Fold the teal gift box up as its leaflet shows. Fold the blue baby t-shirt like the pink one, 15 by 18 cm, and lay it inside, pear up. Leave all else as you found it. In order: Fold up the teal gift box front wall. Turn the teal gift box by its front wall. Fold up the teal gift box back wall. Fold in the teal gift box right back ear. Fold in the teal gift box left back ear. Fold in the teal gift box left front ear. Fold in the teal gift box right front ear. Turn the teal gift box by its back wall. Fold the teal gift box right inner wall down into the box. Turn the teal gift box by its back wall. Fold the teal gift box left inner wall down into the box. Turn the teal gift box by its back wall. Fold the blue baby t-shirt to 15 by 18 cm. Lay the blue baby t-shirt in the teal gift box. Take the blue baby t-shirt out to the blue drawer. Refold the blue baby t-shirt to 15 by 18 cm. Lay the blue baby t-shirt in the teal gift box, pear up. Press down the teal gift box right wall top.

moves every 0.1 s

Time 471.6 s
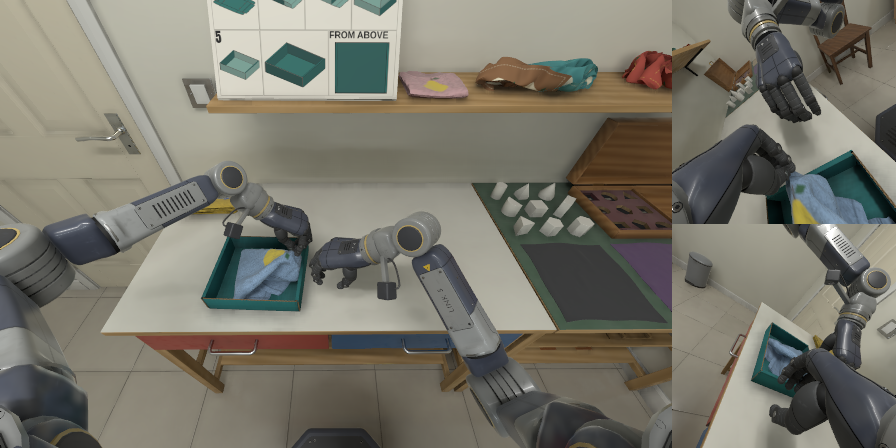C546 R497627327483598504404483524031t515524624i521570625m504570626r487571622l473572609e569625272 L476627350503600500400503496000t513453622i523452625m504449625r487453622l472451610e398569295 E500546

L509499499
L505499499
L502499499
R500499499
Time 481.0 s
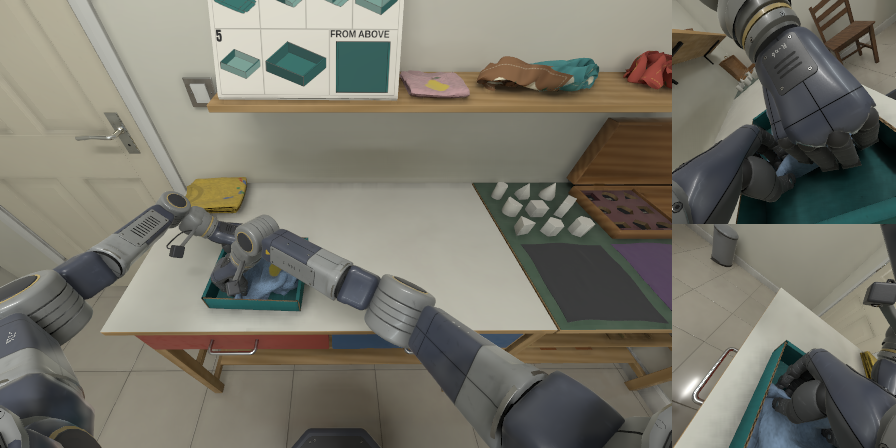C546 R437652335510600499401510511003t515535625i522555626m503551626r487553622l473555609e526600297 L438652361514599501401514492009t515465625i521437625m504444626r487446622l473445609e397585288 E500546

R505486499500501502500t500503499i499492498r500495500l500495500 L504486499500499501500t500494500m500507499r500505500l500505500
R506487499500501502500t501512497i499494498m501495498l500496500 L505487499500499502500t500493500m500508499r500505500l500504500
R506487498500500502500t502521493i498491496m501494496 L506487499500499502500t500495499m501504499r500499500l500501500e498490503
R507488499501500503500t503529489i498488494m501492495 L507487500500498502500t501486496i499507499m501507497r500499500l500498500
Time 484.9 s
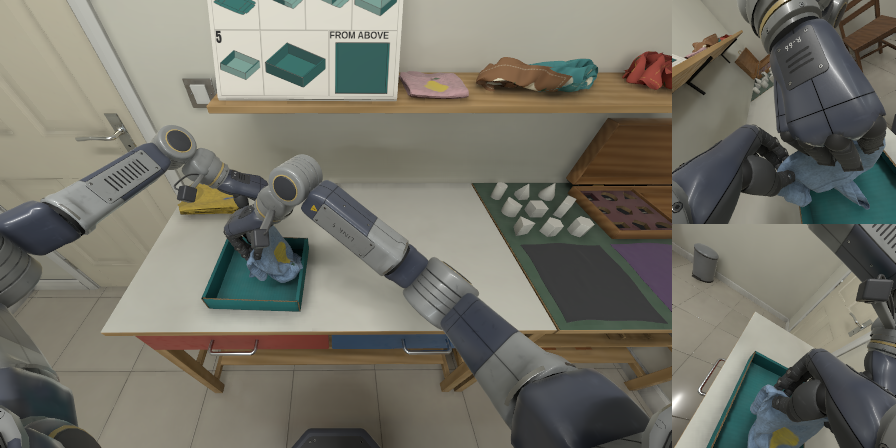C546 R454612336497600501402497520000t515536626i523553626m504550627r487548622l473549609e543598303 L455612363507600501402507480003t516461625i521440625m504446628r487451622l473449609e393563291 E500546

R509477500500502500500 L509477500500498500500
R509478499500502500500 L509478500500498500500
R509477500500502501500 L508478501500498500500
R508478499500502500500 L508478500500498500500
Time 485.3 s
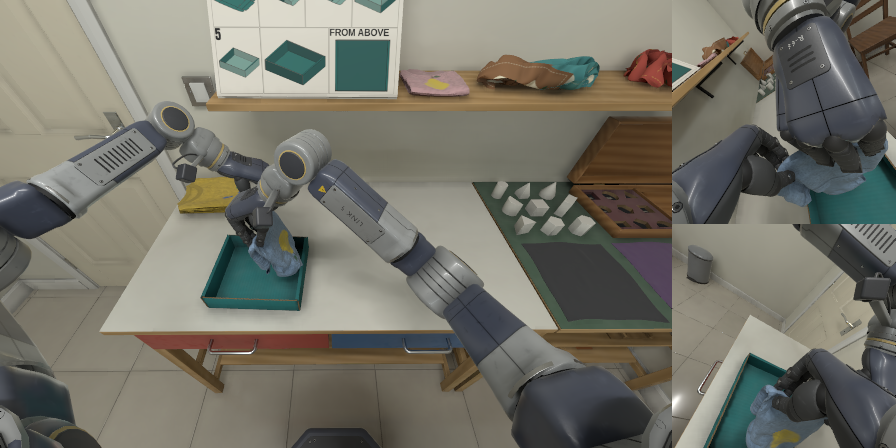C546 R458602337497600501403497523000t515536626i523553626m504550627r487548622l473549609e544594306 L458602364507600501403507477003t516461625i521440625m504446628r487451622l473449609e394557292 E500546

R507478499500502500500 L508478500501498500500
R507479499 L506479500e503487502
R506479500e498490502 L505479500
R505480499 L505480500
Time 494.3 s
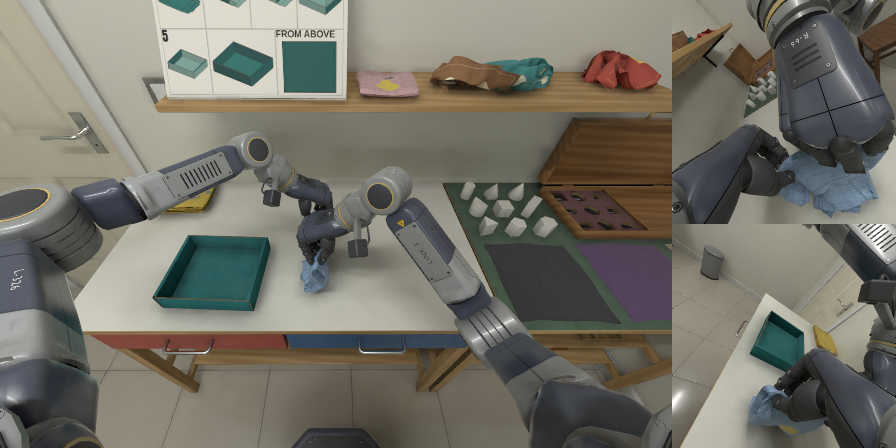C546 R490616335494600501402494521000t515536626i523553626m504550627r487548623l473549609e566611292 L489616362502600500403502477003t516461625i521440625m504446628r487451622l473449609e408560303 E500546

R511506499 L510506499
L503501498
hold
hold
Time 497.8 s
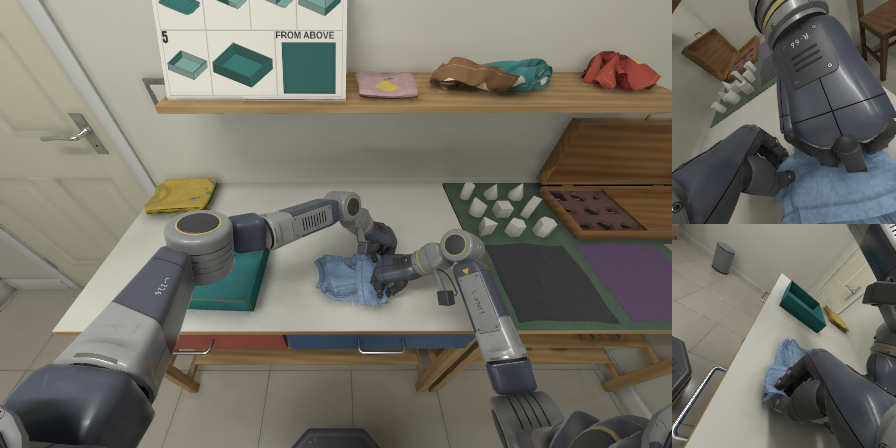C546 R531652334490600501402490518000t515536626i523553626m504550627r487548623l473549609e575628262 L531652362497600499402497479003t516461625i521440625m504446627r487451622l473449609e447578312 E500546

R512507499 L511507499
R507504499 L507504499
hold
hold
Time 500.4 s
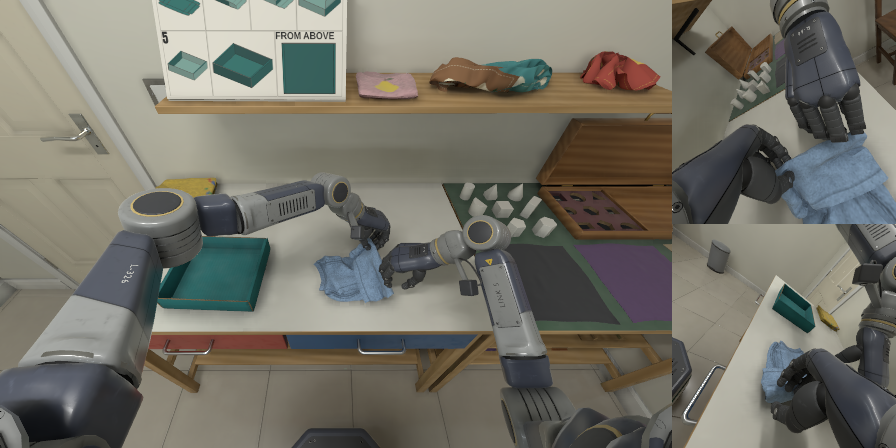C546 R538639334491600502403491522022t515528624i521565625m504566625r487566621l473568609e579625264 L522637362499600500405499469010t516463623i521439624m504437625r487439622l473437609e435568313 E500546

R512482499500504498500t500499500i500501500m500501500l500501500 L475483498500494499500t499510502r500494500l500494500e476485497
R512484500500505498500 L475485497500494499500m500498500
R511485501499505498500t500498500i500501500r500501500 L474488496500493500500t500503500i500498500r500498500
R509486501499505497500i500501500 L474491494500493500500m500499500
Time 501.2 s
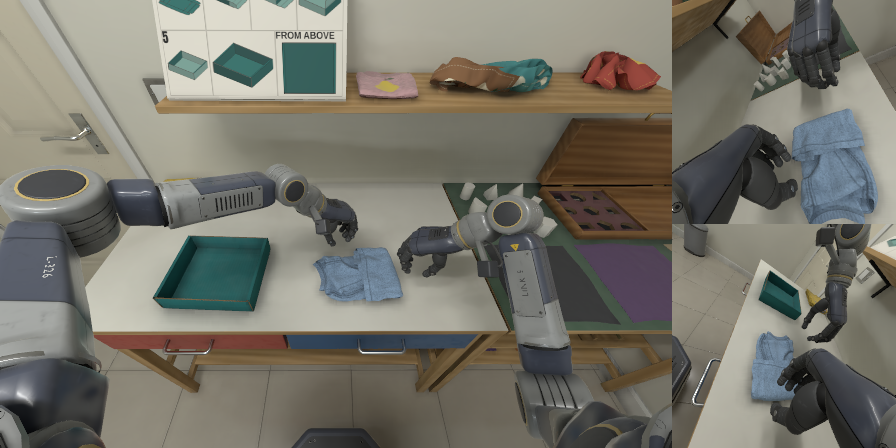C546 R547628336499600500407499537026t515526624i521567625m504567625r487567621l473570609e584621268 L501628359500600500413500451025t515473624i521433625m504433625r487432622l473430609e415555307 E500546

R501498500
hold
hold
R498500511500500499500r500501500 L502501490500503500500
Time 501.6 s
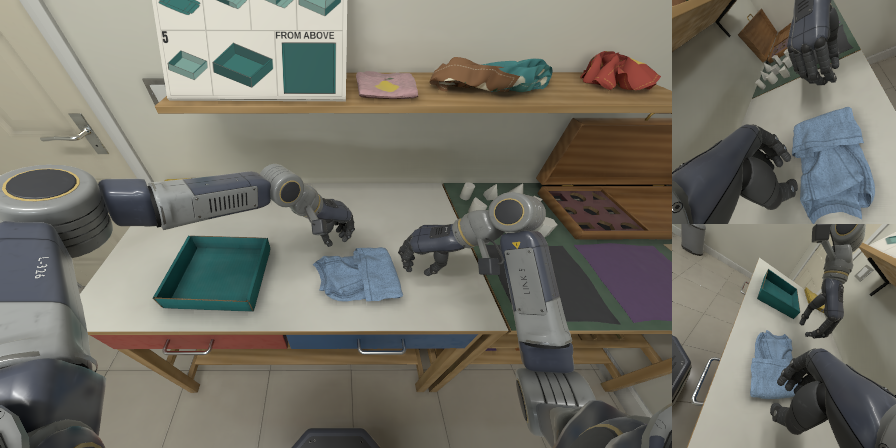C546 R548627336499600500407499537026t515526624i521567625m504567625r487567621l473570609e585621269 L500627359500600500413500450025t515473624i521433625m504433625r487432622l473430609e414555307 E500546

R497501522500499499500t500499500i500501500m500501500l500501500 L503503482500506500500
R496501527499498499500 L502505479500508500500
R496501529i500501500r500501500 L503505478500509500500t500499500l500501500
R494502529500499498500 L505506478500509500500e498503499
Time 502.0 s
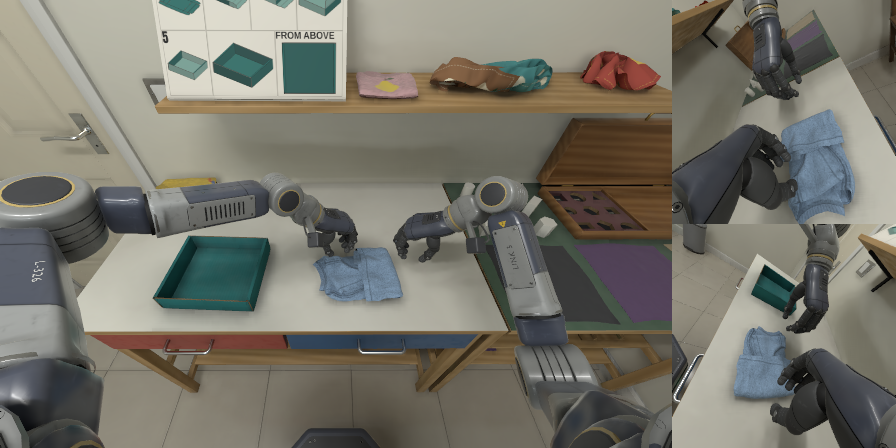C546 R547628346501600499407501536027t515526624i521568625m503568625r487568621l473570609e586615278 L501629352500600500409500459025t515473624i521433625m504433625r487432622l473430609e411557306 E500546

R492503528500498498500t500499500i500501500l499501500 L507506479500509500500e501505501
R488504526500498498500e491487522 L510508481500508500500e504509502
R483507523500498498500m501501500r500501500 L514510483500507499500r500501500e507509505
R478510520500498498500 L517511485500507499500i500501500m500501500e511511505
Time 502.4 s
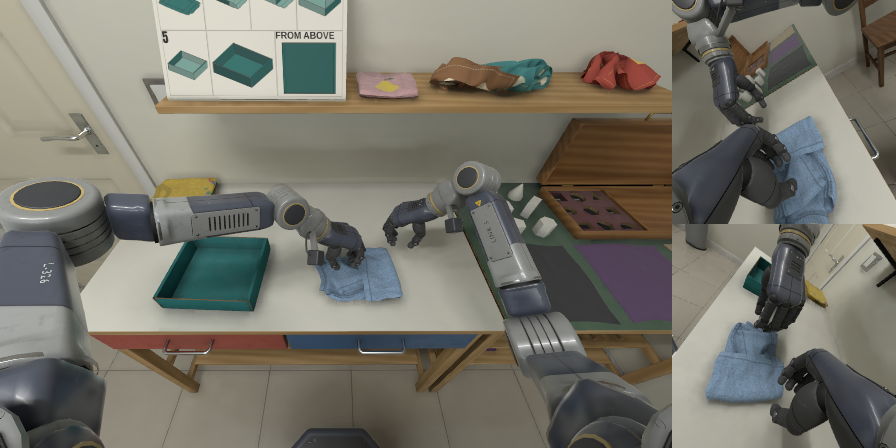C546 R541630360504600498406505533029t515525624i521569625m504569625r487569621l472571609e582609288 L506633342500600500404500472025t515472624i521433625m504433625r487433622l473431609e413559306 E500546

R475510518500498498500t500499500i500501500m500501500l500501500 L519510488500507499500
R473512516500497497500 L519512489500506499500
R472513515500497497500m500501500 L519512489501506499500t500499500
R473514513500498498500 L518513490501506499500t501500500
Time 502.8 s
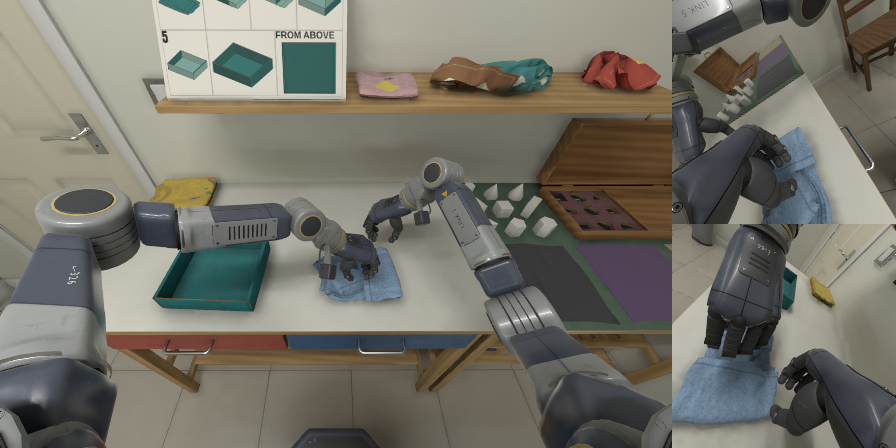C546 R530636367508600497405509529030t515524624i521570625m504570625r487570622l472572609e576604295 L515639338502600500402502482023t515472624i521434625m504434625r487433622l473431609e418565309 E500546

R475515511500498498500 L517514492500505499500t501500500
R477517508 L517514494t500501500
R480519506 L515515496e515507504
R482520504 L513515497
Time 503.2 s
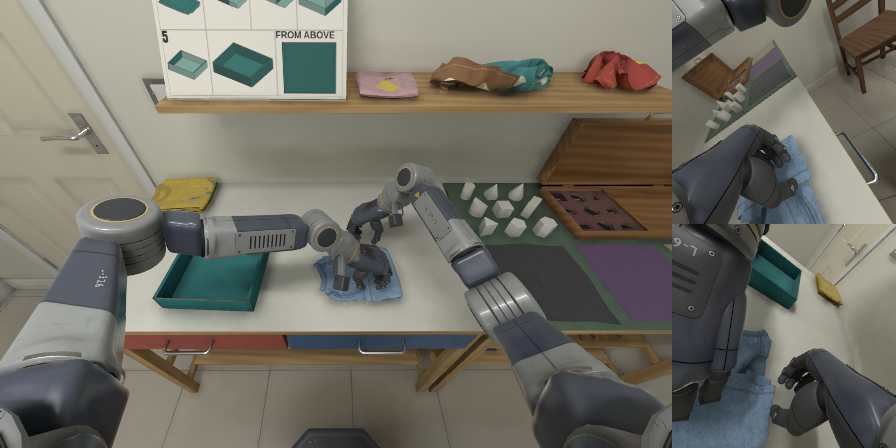C546 R520644372510599496404511527031t515524624i521570625m504570625r487570622l472572609e568602299 L522645335502600500401502486024t515473624i521434625m504434625r487433622l473431609e425569310 E500546

R484519502 L512514498
R490511500 L507509499
R497503500 Lt500499500
hold
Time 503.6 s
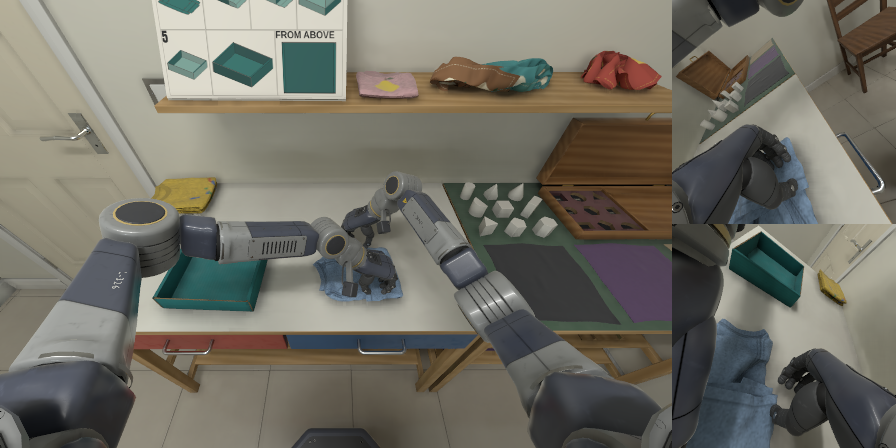C546 R516649373510599497404511527031t515524624i521570625m504570625r487570622l472572609e565603300 L525649335502600500401502486024t515473624i521434625m504434625r487433622l473431609e429572311 E500546

hold
hold
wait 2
R500499498 L499499499
hold
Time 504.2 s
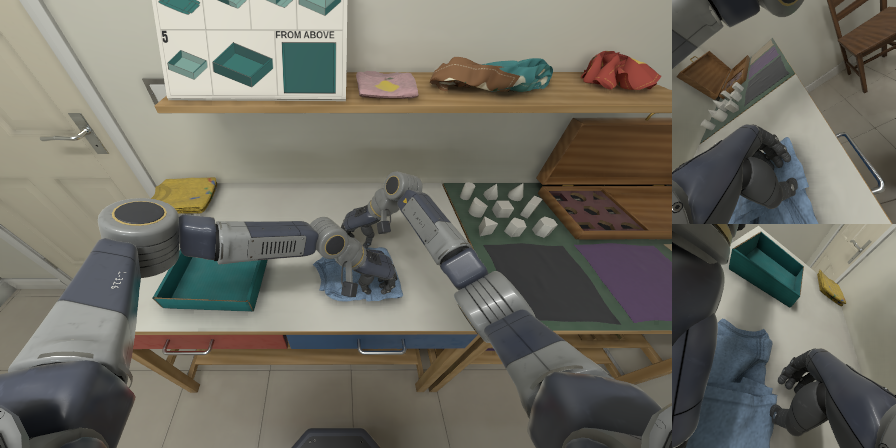C546 R516649373510599497404511527031t515524624i521570625m504570625r487570622l472572609e565603300 L525649335503600500401503486023t515472624i521434625m504434625r487433622l473431609e429572311 E500546

hold
hold
R500503498 L500502499
R501506498 L499505498
R501507497 L499507498
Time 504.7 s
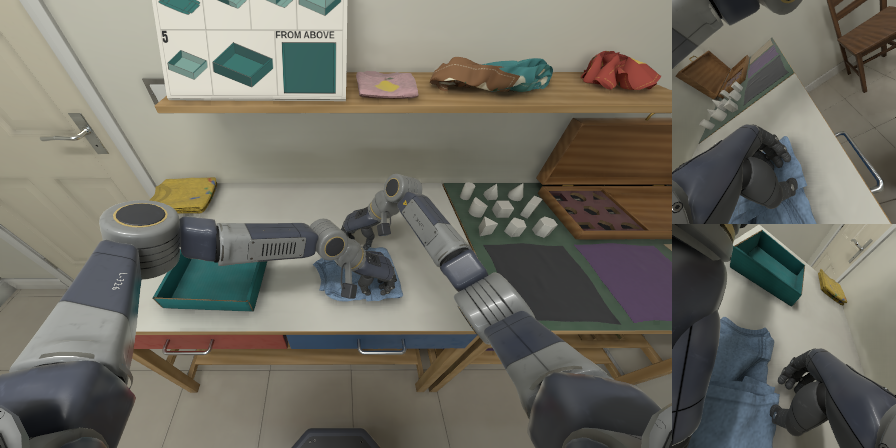C546 R516651373510599497404511527031t515524624i521570625m504570625r487570622l472572609e565603299 L525651335502600500401502486023t515472624i521434625m504434625r487433622l473431609e429573311 E500546

R501506497 L499507499
R501506498 L499506499
R501507498 L499506498
R500506498 L499507498
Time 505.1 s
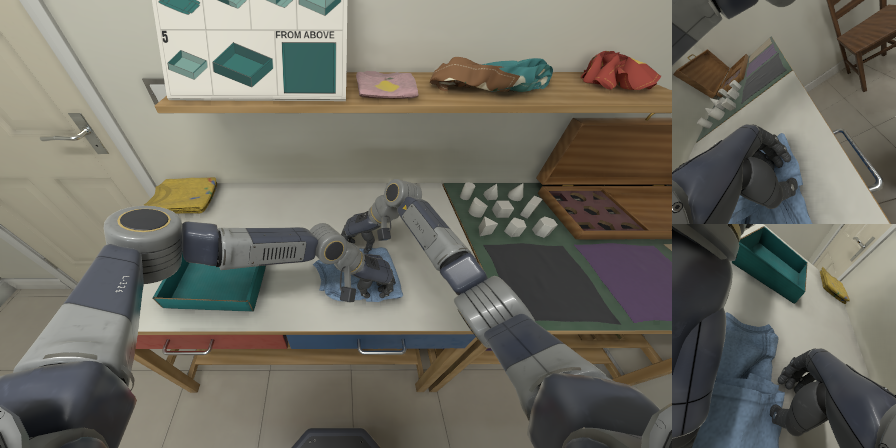C546 R516654372510599497404511527031t515524624i521570625m504570625r487570622l472572609e565604298 L525654335503600500401503486023t515472624i521434625m504434625r487433622l473431609e429575311 E500546

R500505498 L499508499
R500505498 L500505499
R500505499
Rt500499501 Lt500501500
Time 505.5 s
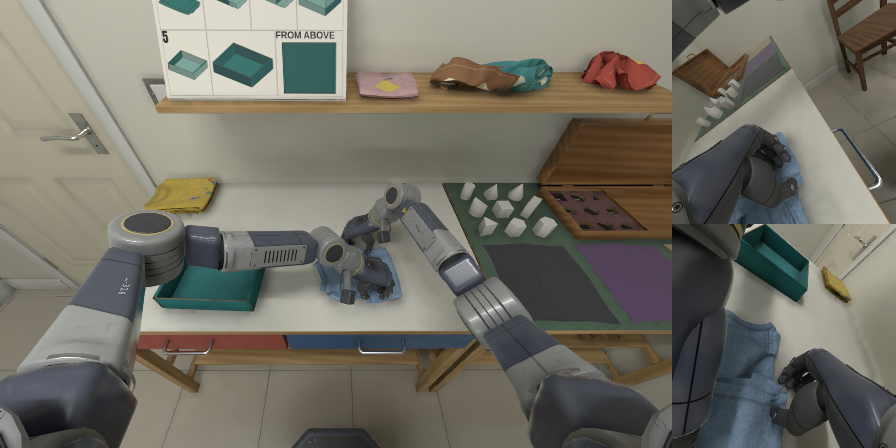C546 R516656372510599497404511527031t515524624i521569625m504570625r487570622l472572609e565605298 L525656335503600500401503486023t515472624i521434625m504434625r487434622l473431609e429577310 E500546

hold
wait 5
Rt500505500i500497500m500496500r500496500l500495500 L500501499t500497500i500504500m500503500r500504500l500504500
Rt500506500i500496500m500495500r500495500 Lt500496500m500504500r500505500l500505500
Rt500506500i500496500m500495500r500495500l500495500 Lt500496500i500505500m500504500r500505500l500505500
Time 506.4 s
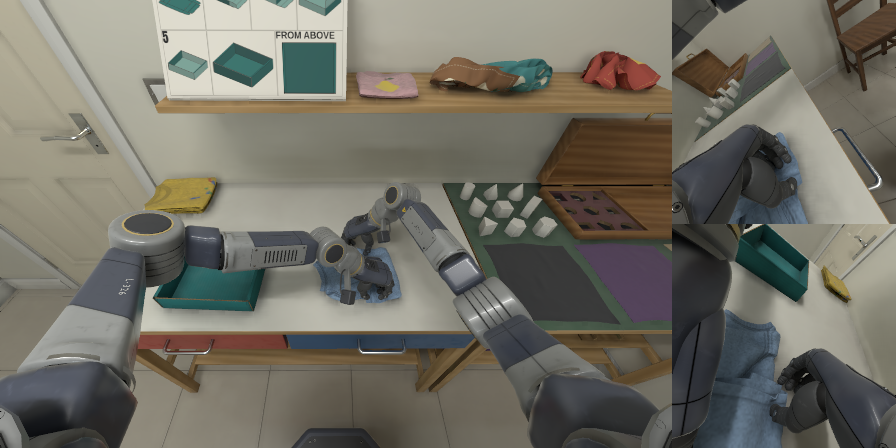C546 R516656372510599497404511527026t515526625i521567625m504567625r487567622l472568609e565605298 L525656335503600500401503486019t515471624i521437625m504436625r487437622l473434609e429577310 E500546

Rt500507499i500496500m500495500r500495500l500495500 Lt500496500i500505500m500504500r500505500l500505500
Rt500507499i500496500m500495500r500495500l500495500 Lt500496500i500505500m500504500r500505500l500505500
Ri500496500m500495500r500495500l500495500 Lt500496500i500505500m500504500r500505500l500505500
Rt500505500i500496500m500495500r500495500l500495500 Lt500495500i500505500m500504500r500506500l500506500
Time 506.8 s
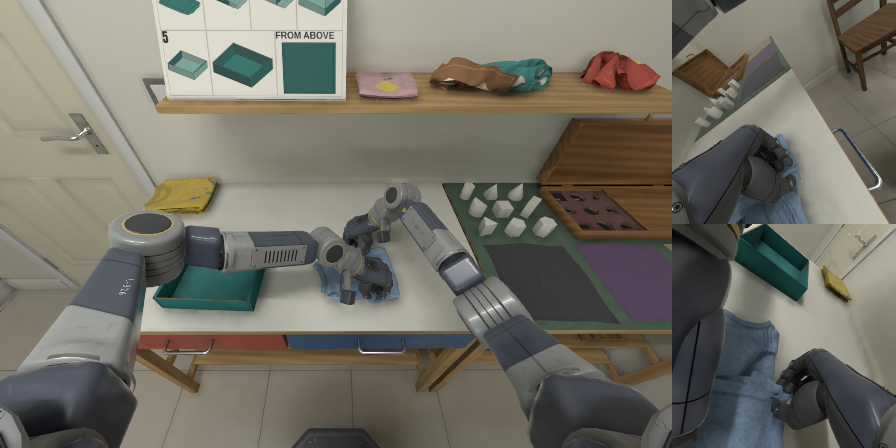C546 R517656372510599497404511527016t515530625i521562625m504561625r487561622l472563609e565605299 L525656335503600500401503486010t515467624i521443626m504441625r487442622l473441609e429577311 E500546

Rt500505500i500495500m500495500r500495500l500495500 Lt500495500i500505500m500504500r500506500l500506500
Rt500506500i500495500m500495500r500495500l500495500 Lt500495500i500506500m500504500r500506500l500506500
Rt500508499i500495500m500495500r500495500l500495500 Lt500495499i500506499m500505500r500506500l500506500
Rt500508499i500495500m500495500r500495500l500495500 Lt500494499i500507498m500505500r500505499l500505500
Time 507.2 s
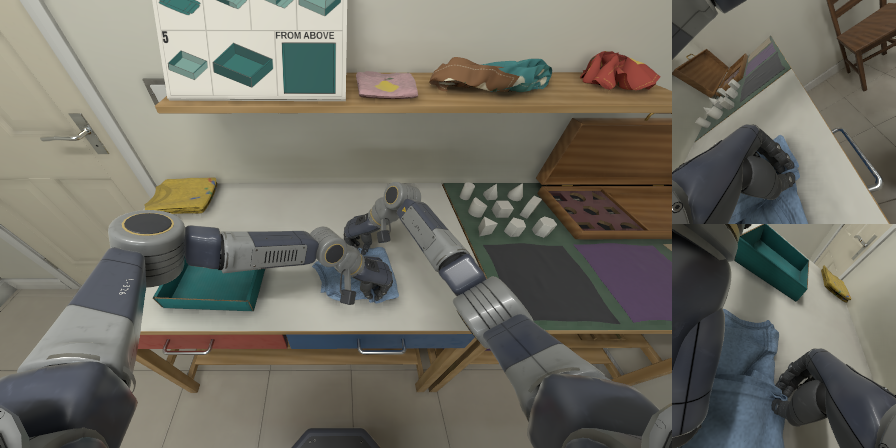C546 R517656372510599497404511527007t515533625i521557625m504555626r487555622l472556609e565605299 L525656335503600500401503486002t515464625i521448626m504445625r487449622l473448610e429577311 E500546

Rt500502499i500495500m500494500r500495500l500495500 Lt500493499m500505500
Ri500494500m500494500r500495500l500495500 Lt500498500m500506500
Ri500494499m500494499r500495500l500496500 Lt500493498i499504499m500502499
Rt500502500i500495499m500499500 Lt501483494i498508497m501504497
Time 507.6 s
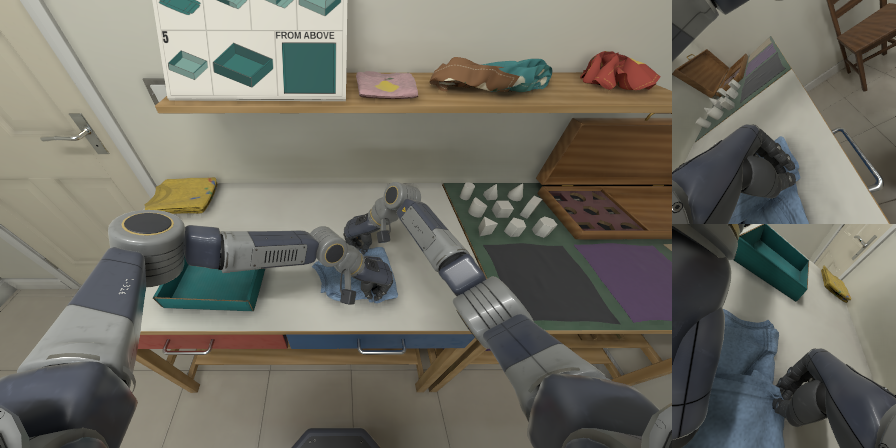C546 R516656372510599497404511527001t515534625i521551626m504548626r487548622l472550609e565605299 L525656335503600500401503486001t515464626i522449626m503448626r487452621l473451610e429577311 E500546

Rt501511497i499495498m500498498 Lt502475491i498512495m501506496
Rt502520494i499492496m500496497 Lt503474489i498514494
Rt503525491i499488495m500494497 Lt503474490m500507497
Ri499488495
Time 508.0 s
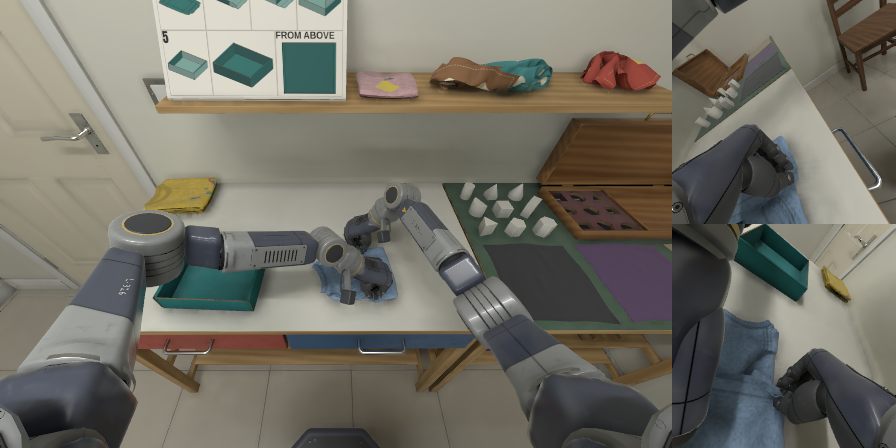C546 R517656372510599497404511527000t515538624i523551626m503547625r487546622l472549609e565605299 L525656335503600500401503486000t513462625i519449626m503448625r487453621l473451610e429577311 E500546

hold
Rt502522491m501494497
hold
Ri498487494
hold
R501498498 L500498500
R503492499i496487495 L502493500e502493502
R506488499500500501500 L505488500
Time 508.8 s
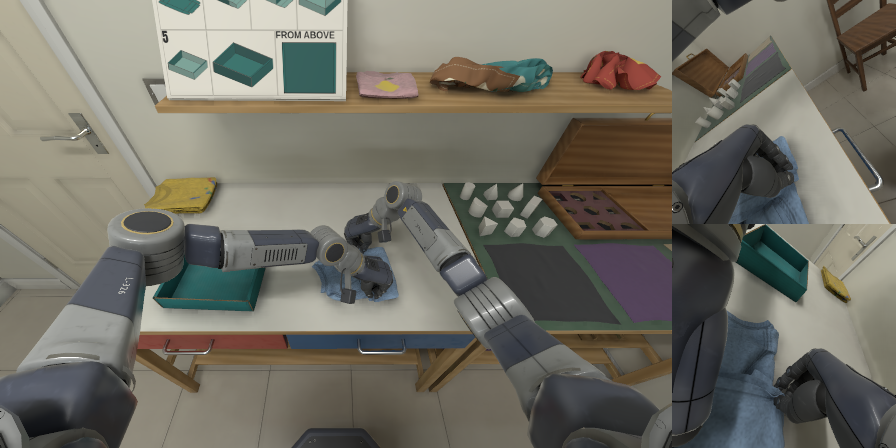C546 R517655372510599497404511527000t515539624i523551626m503546625r487546622l472549609e566605298 L525655335503600500401503486000t513462625i518448626m503449625r487453621l473451610e430575311 E500546

R507485499 L506486500
R509485499501500501500i499486494 L507487499500499500500
R510485500 L509487500
R511486500500501501500 L511488500500499500500
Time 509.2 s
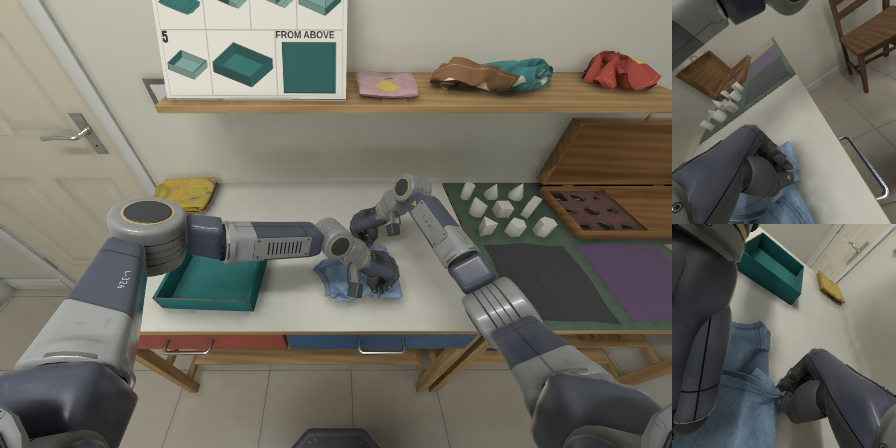C546 R521649372509600498404509527000t514539624i520551626m503546625r487546622l472549609e569604298 L528649335502600500401502485000t513462625i518448626m503449625r487453621l473451610e432572312 E500546

R512487500500501501500 L511489501500498500500
R510490500500500501500 L509491500
R505495499
hold
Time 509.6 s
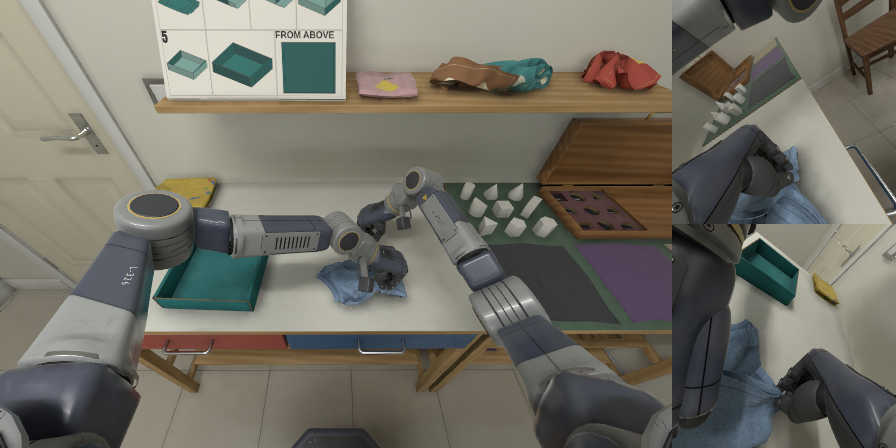C546 R525645373507600498404508528000t514539624i520552626m503546625r487546622l472549609e571603298 L532646336502600500401502484000t513462625i518448626m503449625r487453621l473451610e434569313 E500546

hold
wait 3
R500499499
hold
hold
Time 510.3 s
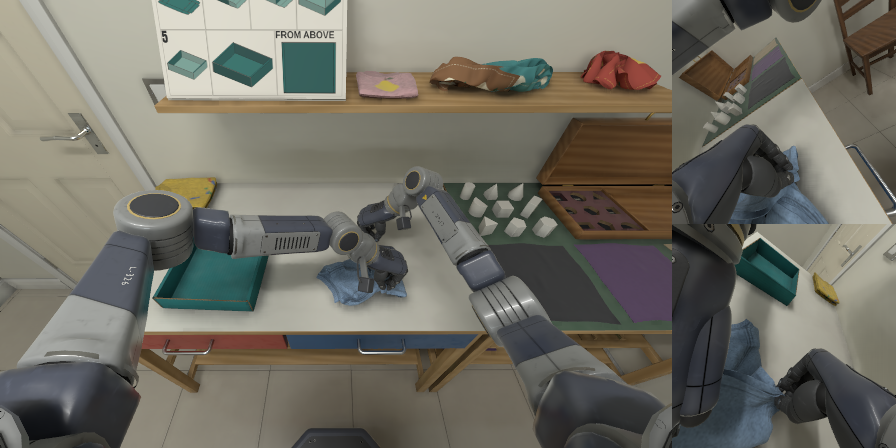C546 R525645373507600497404508528000t514539624i520552626m503546625r487546622l472549609e571603298 L532646336502600500401502484000t513462625i518448626m503449625r487453621l473451610e434569313 E500546

hold
L498505498
L497509498500501500500
L497511498
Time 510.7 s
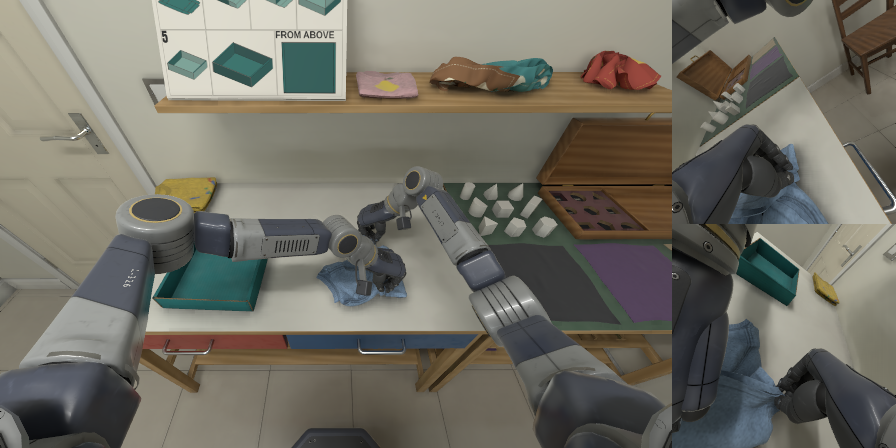C546 R525645373507600497404508528000t514539624i520552626m503546625r487546622l472549609e571603298 L531648336502600500401502485000t513462625i518448626m503449625r487453621l473451610e434571312 E500546

L497510498501501500500e500506499
L496511498501501500500e500506499
L497510498e499508498
L498506499t504483494i502509497m501501499r500496501l499495500e499507498
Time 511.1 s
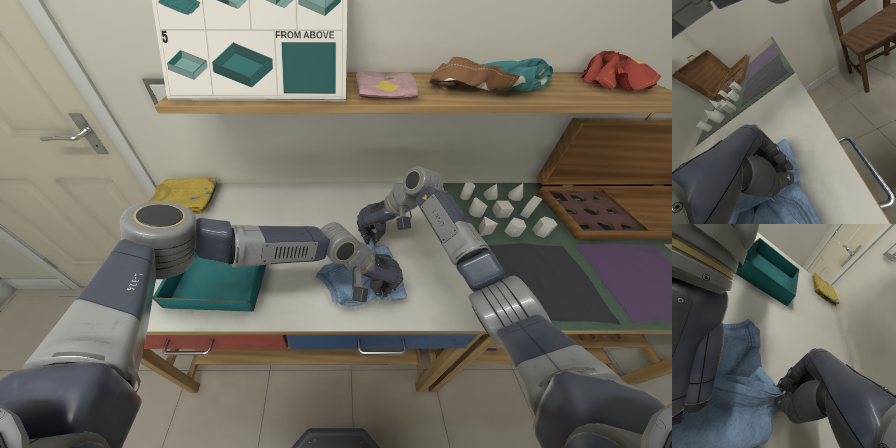C546 R525645373507600497404508528000t514539624i520552626m503546625r487546622l472549609e571603298 L530653335502600501401502486000t513462625i518448626m503449625r487452621l473451610e434574312 E500546

Lt502499498i502495500m501492500r500492500l499489500e499502499
L499499499500501500500t502509499i502488500m501487500r500481501l499483500
Lt501512499i501484500m500487500r500485500l500486500
Li501488499
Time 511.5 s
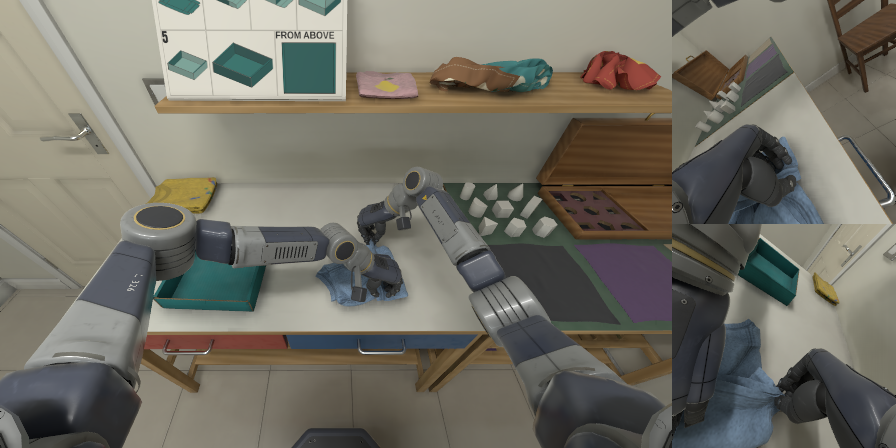C546 R525645373507600497404508528000t514539624i520552626m503546625r487546622l472549609e571603298 L530653335502600501401502487020t515470624i521435626m504435625r487435622l472434610e434575312 E500546

Lt500505500i500496499m500497500l501496500
Lt500501501
R500499499 Lr500499500
R502498499 L497493498
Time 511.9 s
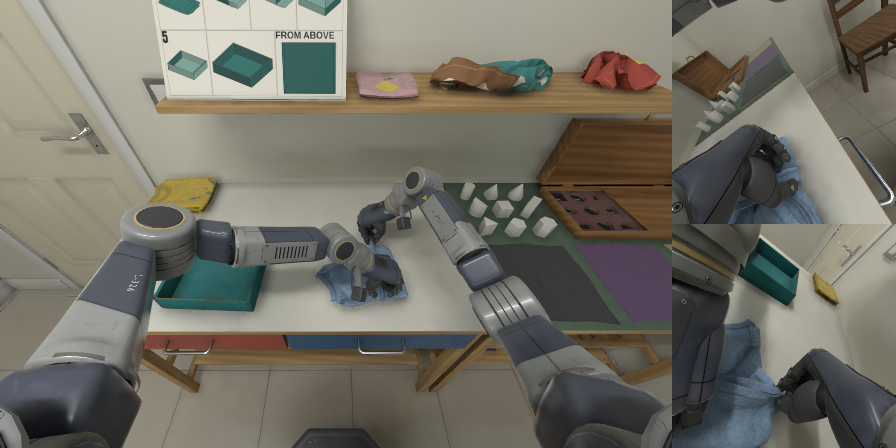C546 R525645373508600497404508528000t514539624i520552626m503546625r487546622l472549609e571603298 L530653335502600500401502487024t515473625i521434625m504434625r487434622l473431610e434575312 E500546

R505497499501500501500 L494486498t500501500i500499501m500499501r500498500l500499500
R507496499 L492482499m500499500
R508495500501501501500 L491482498i500499500m500499500l500498500
R508495500 L487485498e489490499
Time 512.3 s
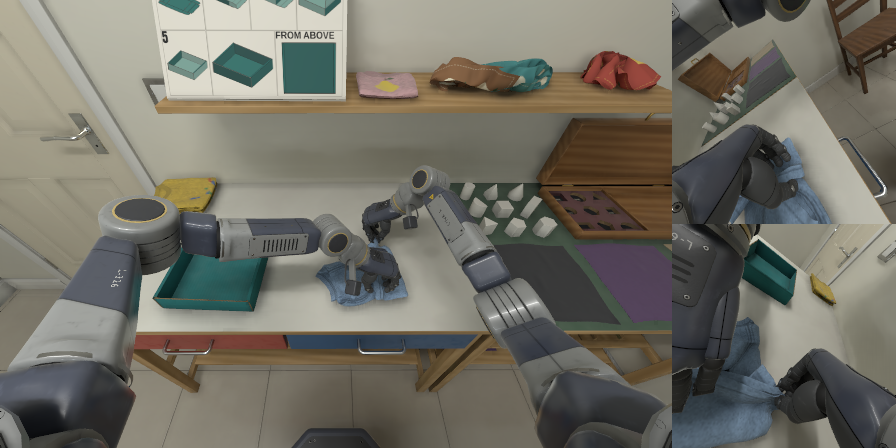C546 R528644373506600499404506529000t514539624i520552626m503546625r487546622l472549609e573603297 L526646335502600501401503487026t515474625i521433626m504433625r487432622l473430610e429571312 E500546

R507495500500500502500 L485486499t500501500i500499500m500499500r500499500
R507495500 L484487499i500499500
R507495500500500501500 L484488498m500499500
R507496499 L484489498
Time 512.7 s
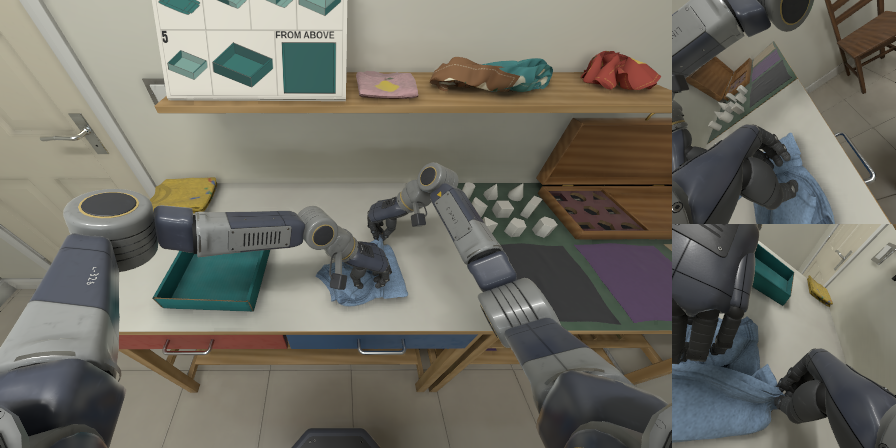C546 R531642373504600498404504529000t514539624i520552626m503546625r487546622l472549609e574603297 L520641335502600501401503487028t515475625i521432625m504432625r487431622l473429610e423567310 E500546

R506497499501501501500 L486490499
R503497499 L491494499
R501499499500500500500 L497498499
hold
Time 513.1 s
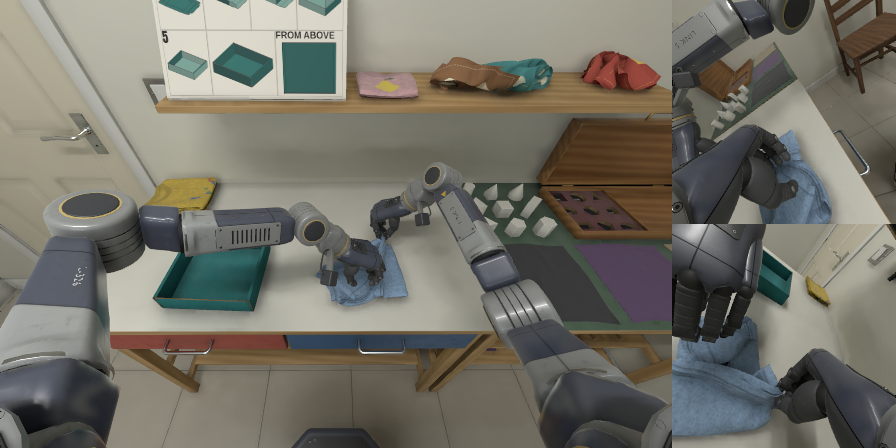C546 R533641374503600499404503529000t514539624i520552626m503546625r487546622l472549609e575603297 L516639335502600501401503486028t515475625i521432625m504431625r487431622l473429610e419566309 E500546

hold
hold
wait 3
R500499499 L501500497500495499500e501493501
L502500496501491498500m500501500
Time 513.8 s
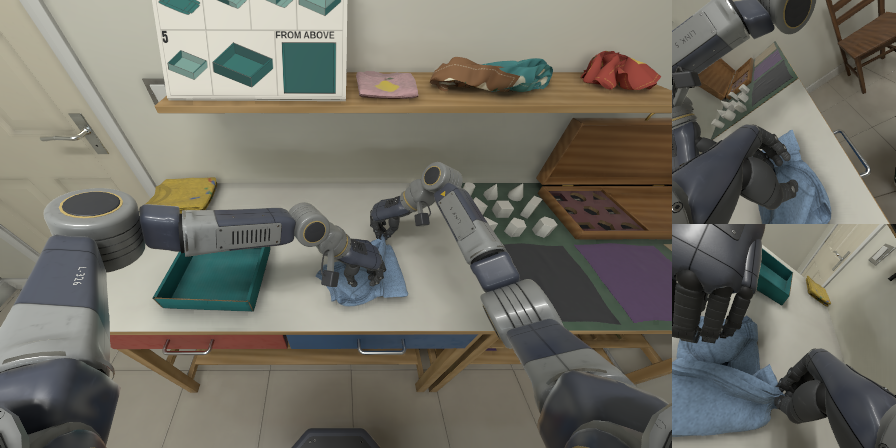C546 R533641374503600499404504529000t514539624i520552626m503546625r487546622l472549609e575603297 L516639335503600501401503485028t515475625i521432625m504431625r487431622l473429610e419564309 E500546

L503500495502490497500
L503500495502489497500t500499500i500501500r500501500
L503500495502488497500
L504500494501488497500t500498500l500501500
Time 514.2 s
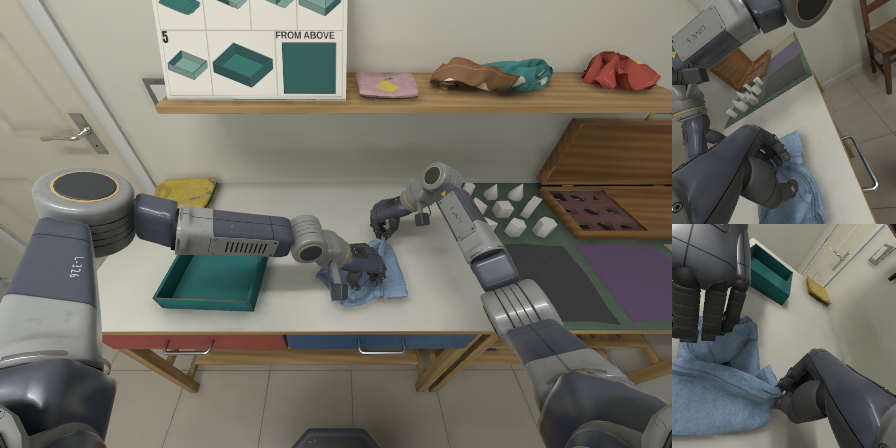C546 R533641374503600499404504529000t514539624i520552626m503546625r487546622l472549609e575603297 L518639333507600504406508468027t515474625i521432625m504432625r487432622l473429610e420557310 E500546

L504501493501488496500t500499500
Re499499501 L504501493502487496500i500501500m500501500r500501500e493524497
L503500494502486497500
L504500494502486497500t500499500l500501500
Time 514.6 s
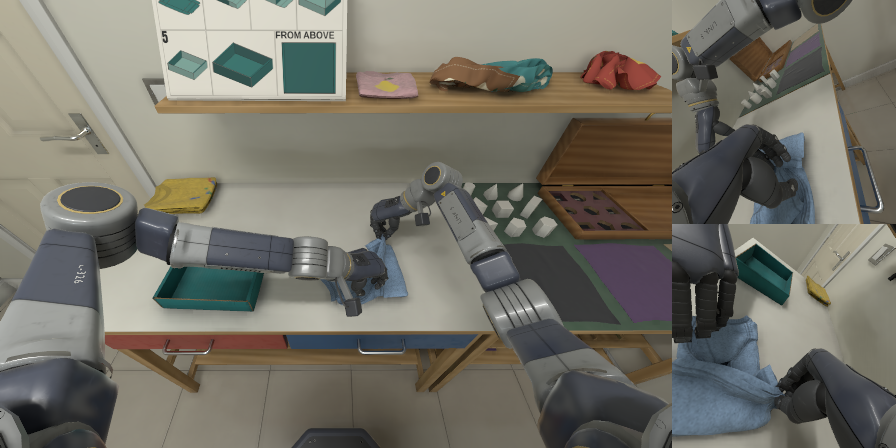C546 R533641374503600499404504529000t514539624i520552626m503546625r487546622l472549609e575603297 L520640331511599508414513451025t515473625i521433625m504433625r487433622l473430610e418565308 E500546

L504501495502486496500
L504501495502486496500t500498500
L505502495503486497500t499500500m500501500
L505503496503486497500t500499500m500501500r500501500l500501500
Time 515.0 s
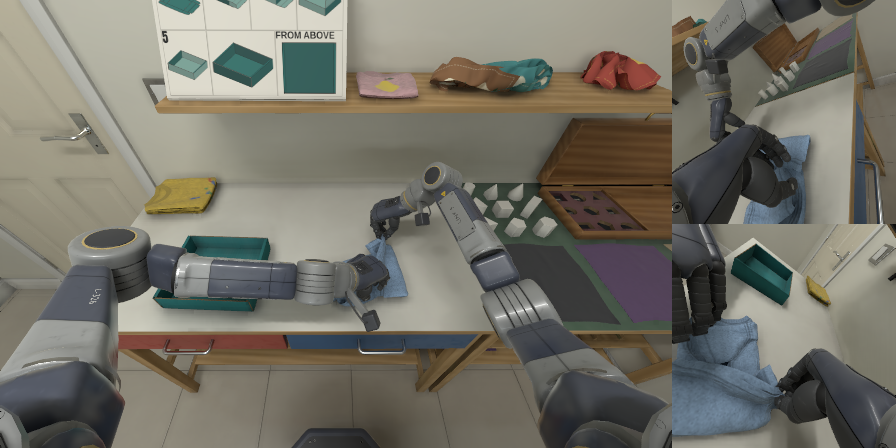C546 R533641374503600499404504529000t514539624i520552626m503546625r487546622l472549609e575603297 L522640329514598513428519434023t515472625i521433625m504434625r487433622l473431610e418582305 E500546

L505505496504487497500t500501500i500501500
L505506497505487497500t500499500e513525494
L505506497505487498500t500500499e515523495
L505507498504487498500t500499500r500501500e517523494
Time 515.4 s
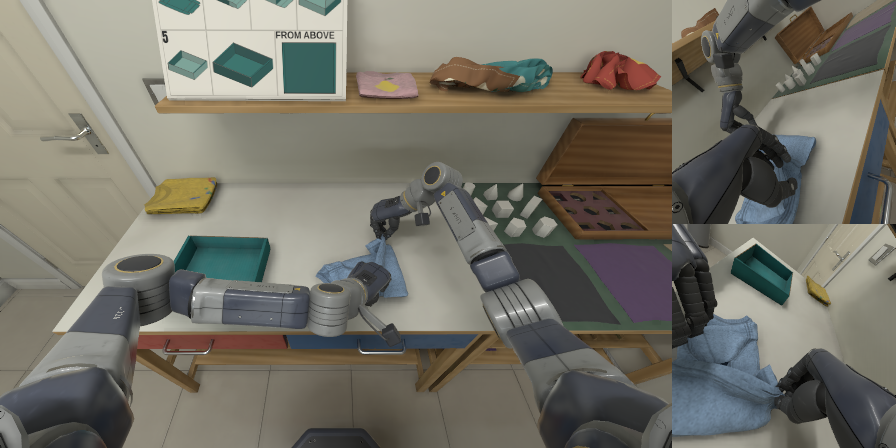C546 R533641374503600499404504529000t514539624i520552626m503546625r487546622l472549609e575603297 L524643328514596522443527422022t515471624i521434625m504434625r487434622l473432610e423594302 E500546

L505508499504487498500i500501500m500501500e518522493
L505508498505488498500e519519493
L505507498505488498500e519517494
L505507498504488498500t500499500l500501500e519515494
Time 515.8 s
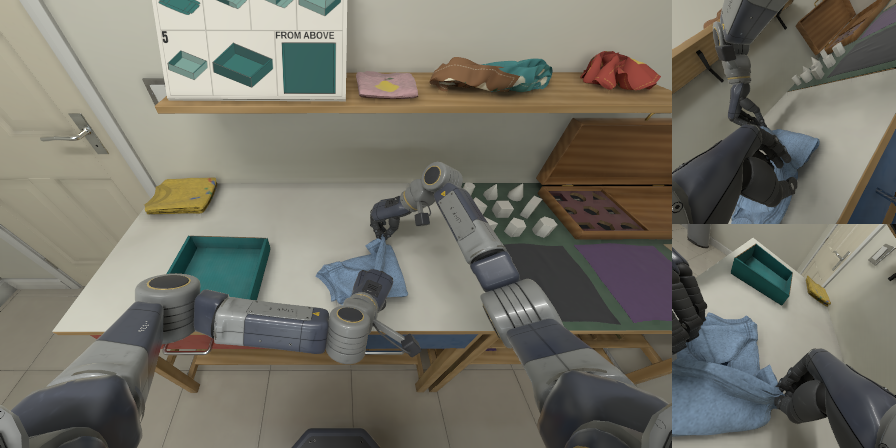C546 R533641374503600499404504529000t514539624i520552626m503546625r487546622l472549609e575603297 L526646328512594531460533415021t515471625i521435625m504435625r487435622l473432610e431603299 E500546

L505507498503489498500t499500500e519513494
L504507499504489498500t499500500m500501500e519511495
L504506499504489498500
L504505498503491498500
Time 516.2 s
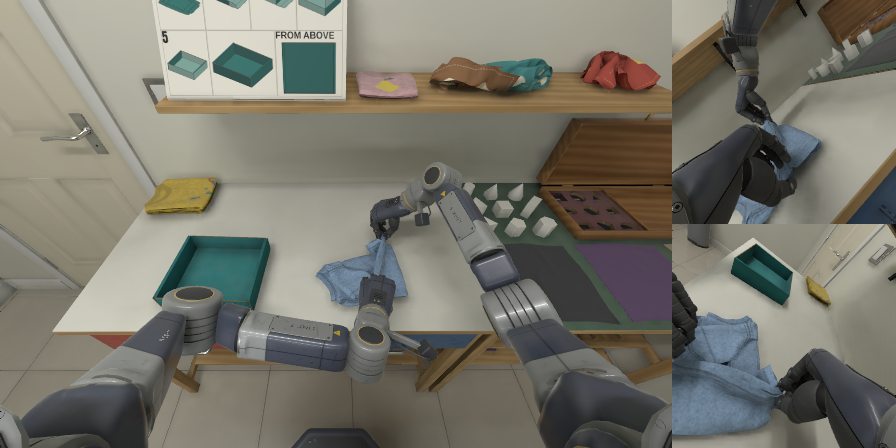C546 R533641374503600499404504529000t514539624i520552626m503546625r487546622l472549609e575603297 L528649328510592537474538411020t515471625i521435625m504436625r487435622l473433610e439608296 E500546

L502503498502495499500
L500501499t501500500
hold
hold
hold
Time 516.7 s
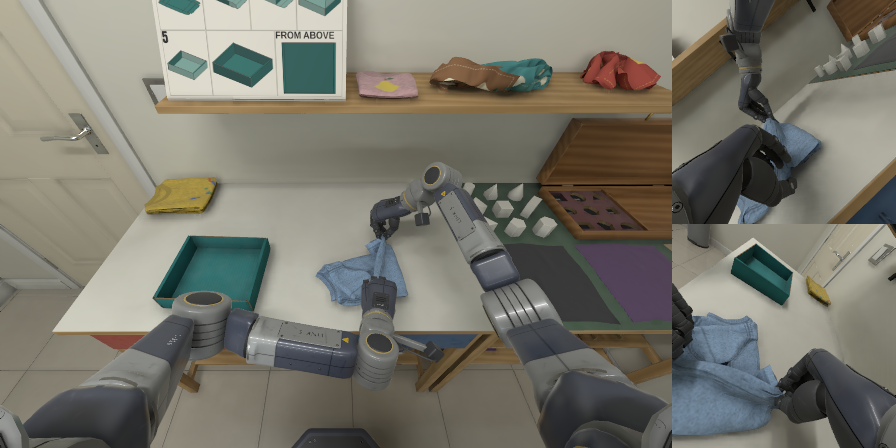C546 R533641374503600499404504529000t514539624i520552626m503546625r487546622l472549609e575603297 L529650328509591540481541411020t515470625i521435625m504436625r487435622l473433610e442609295 E500546

hold
L502503503
L505507507
L506508508
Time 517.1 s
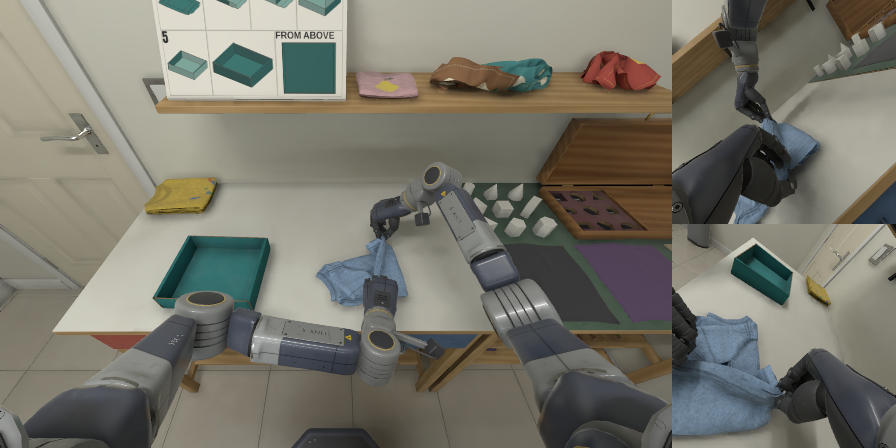C546 R533641374503600499404504529000t514539624i520552626m503546625r487546622l472549609e575603297 L531652331508591540481541411020t515470625i521435625m504436625r487435622l473433610e443609296 E500546

L505508508
L503507507
L501505506
L500503505
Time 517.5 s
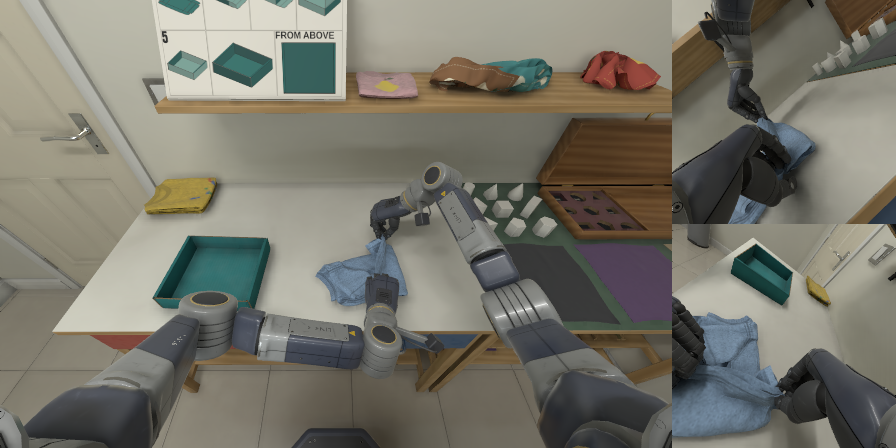C546 R533641374503600499404504529000t514539624i520552626m503546625r487546622l472549609e575603297 L532655334509591540481541411019t515470624i521435625m504436625r487435622l473433610e444610296 E500546

L500502504
L499500502t499501500
L499499501
Lt499502500
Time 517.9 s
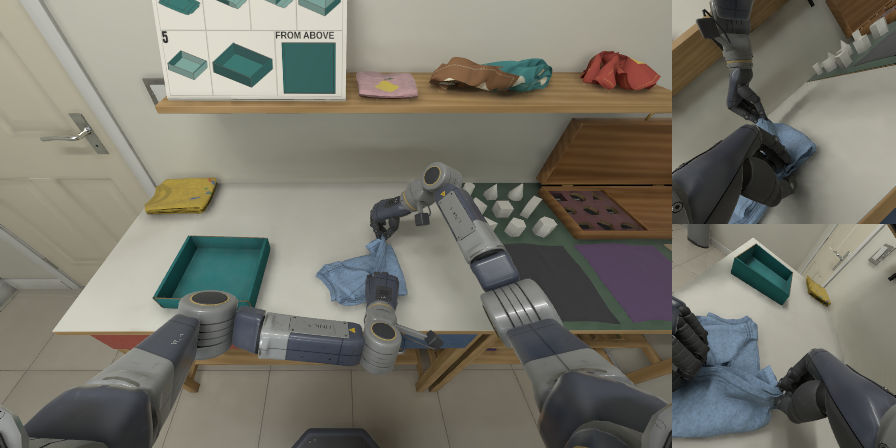C546 R533641374503600499404504529000t514539624i520552626m503546625r487546622l472549609e575603297 L532655335509591540481541411019t515470624i521435625m504436625r487435622l473433610e444609296 E500546

hold
Lt500497500i500504500m500504500r500504500l500505500
L499499499t500496500i500505500m500505500r500505500l500506500
Li500505500m500505500r500505500l500506499
Lt500496500i500505500m500505500r500505500l500506499
